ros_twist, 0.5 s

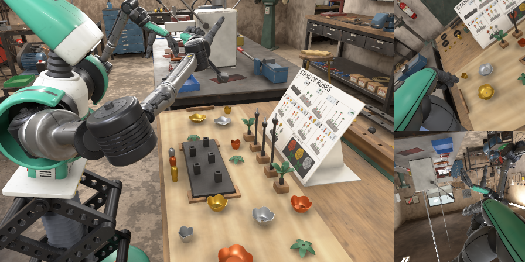R 511 83 462, 55 68 48, -50 73 -47, 72, tips 15 -12 123, 15 106 124, 6 44 75, -10 40 66, -22 39 59. L 360 400 327, 0 0 -100, -100 0 0, 96, tips 15 12 123, 21 -106 124, 4 -106 125, -13 -107 122, -28 -104 102. Base. Camera 360 -895 598, 9 89 -44, 99 -12 -4

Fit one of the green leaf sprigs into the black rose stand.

right_twist: {linear: {x: 0.252, y: -0.274, z: -0.094}, angular: {x: 0.97, y: 1.88, z: -1.10}}
right_gripper: {position: 0.072}
right_thumb: {thumb_x: 0.000, thumb_y: 0.000, thumb_z: 0.000}
right_index: {index_x: 0.000, index_y: 0.000, index_z: 0.000}
right_middle: {middle_x: 0.000, middle_y: 0.000, middle_z: 0.000}
right_ring: {ring_x: 0.000, ring_y: 0.000, ring_z: 0.000}
right_little: {little_x: 0.000, little_y: 0.000, little_z: 0.000}
left_twist: {linear: {x: 0.000, y: 0.000, z: 0.000}, angular: {x: 0.00, y: 0.00, z: 0.00}}
left_gripper: {position: 0.096}
left_thumb: {thumb_x: 0.000, thumb_y: 0.000, thumb_z: 0.000}
left_index: {index_x: 0.000, index_y: 0.000, index_z: 0.000}
left_middle: {middle_x: 0.000, middle_y: 0.000, middle_z: 0.000}
left_ring: {ring_x: 0.000, ring_y: 0.000, ring_z: 0.000}
left_little: {little_x: 0.000, little_y: 0.000, little_z: 0.000}
cmd_vel: {linear: {x: 0.000, y: 0.000}, angular: {z: 0.000}}
